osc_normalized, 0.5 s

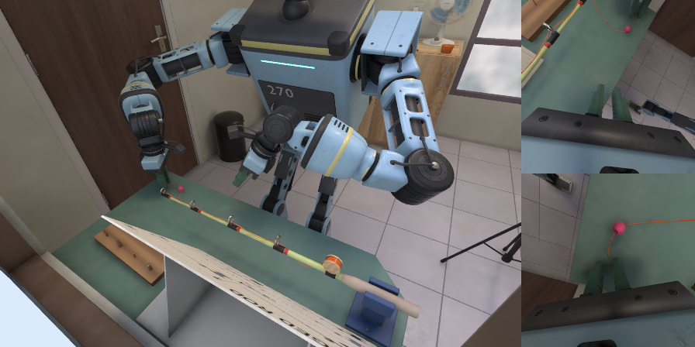R 488 -261 14, 0 0 -100, 82 57 0, 18. L 437 6 98, 20 -53 -83, -94 -35 -1, 16. Base. Camera 874 391 562, -64 -46 -61, -55 84 -5

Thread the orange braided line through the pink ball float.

[-0.016, -0.011, 0.182, 0.064, 0.022, -0.094, 0.67, 0.000, 0.000, 0.000, 0.000, 0.000, 0.000, 0.71, 0.000, 0.000, 0.000]
